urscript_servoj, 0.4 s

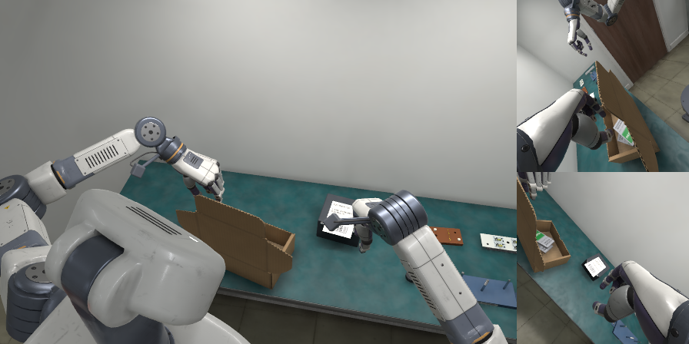R joints 57 44 -39 122 61 -93 28, 510 -156 272, 1 -1 -100, 87 49 0, 15, tips 15 26 124, 15 68 126, 6 44 74, -10 40 66, -21 39 60. L joints 60 62 -55 102 113 -69 -54, 505 217 217, 5 -16 -98, -10 98 -17, 15, tips 15 -26 125, 15 -68 126, 6 -44 74, -10 -40 66, -21 -39 60. Torso joints 717. Camera -83 -240 1028, 63 34 -70, 45 -89 -3
servoj([0.9888, 0.7609, -0.6774, 2.1209, 1.0578, -1.6146, 0.4845]) # right
rq_move(215) # right
set_thumb([0.015, 0.026, 0.124]) # right
set_index([0.015, 0.068, 0.126]) # right
set_middle([0.006, 0.044, 0.074]) # right
set_ring([-0.010, 0.040, 0.066]) # right
set_little([-0.021, 0.039, 0.060]) # right
servoj([1.0448, 1.0741, -0.9597, 1.7716, 1.9728, -1.2017, -0.9414]) # left
rq_move(216) # left
set_thumb([0.015, -0.026, 0.125]) # left
set_index([0.015, -0.068, 0.126]) # left
set_middle([0.006, -0.044, 0.074]) # left
set_ring([-0.010, -0.040, 0.066]) # left
set_little([-0.021, -0.039, 0.060]) # left
set_torso([0.717])

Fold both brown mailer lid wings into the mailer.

servoj([0.9749, 0.6423, -0.7364, 2.1941, 0.9092, -1.7162, 0.8376]) # right
set_middle([0.006, 0.043, 0.074]) # right
servoj([1.0266, 1.2576, -0.9550, 1.9667, 1.8205, -0.9829, -0.3822]) # left
set_ring([-0.010, -0.040, 0.067]) # left
set_little([-0.021, -0.040, 0.060]) # left
